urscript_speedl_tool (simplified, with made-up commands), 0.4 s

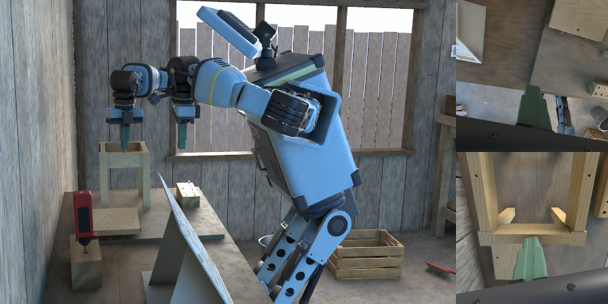R -331 365 1796, -1 100 0, 90 1 44, 0. L -120 301 1506, -3 99 11, -22 -12 97, 0. Base. Camera 1405, 0 21 98, 100 -2 0

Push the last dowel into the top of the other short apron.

right: speedl(in_tool([0.002, 0.001, -0.007, 0.00, 0.00, 0.00]), a=5)
right: rq_move(255)
left: speedl(in_tool([0.000, 0.000, 0.000, 0.00, 0.00, 0.00]), a=5)
left: rq_move(255)
set_base([0.000, 0.000, 0.000])
